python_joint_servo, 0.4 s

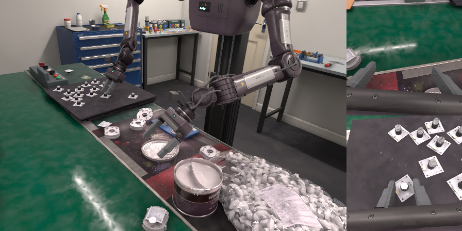R joints 34 83 -98 103 15 -22 -91, 401 -425 59, 64 -4 -77, -6 -100 0, 34. L joints 19 29 -31 80 -22 -26 -142, 644 163 118, 71 -30 -64, -39 -92 0, 110. Torso joints 832. Base. Camera 1128 623 557, -70 -56 -45, -65 76 5
right.servo_j([0.590, 1.444, -1.714, 1.797, 0.270, -0.386, -1.595])
right.gripper.move(0.034)
left.servo_j([0.326, 0.510, -0.538, 1.397, -0.384, -0.457, -2.470])
left.gripper.move(0.110)
torso.move(0.832)
base.move(0.000, 0.000, 0.000)

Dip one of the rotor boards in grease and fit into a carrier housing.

right.servo_j([0.591, 1.444, -1.713, 1.794, 0.266, -0.377, -1.599])
right.gripper.move(0.010)
left.servo_j([0.327, 0.510, -0.538, 1.396, -0.384, -0.457, -2.470])
